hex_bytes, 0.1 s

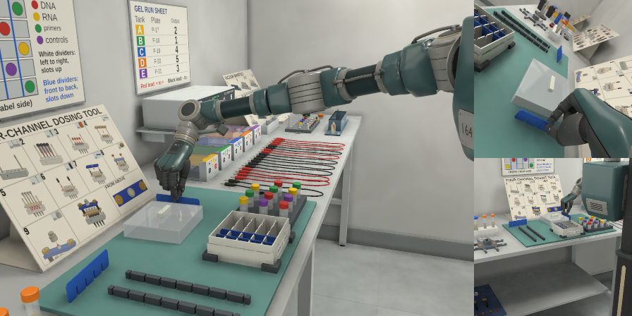R -162 390 985, -3 100 -6, -47 -7 -88, 0, tips 15 42 124, 17 54 125, 7 44 67, -10 41 59, -21 40 53. Camera 439, 0 28 96, 100 2 0

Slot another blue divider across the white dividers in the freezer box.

7FC8017A2800800800FF0800800800800800800800800800800800800800800800
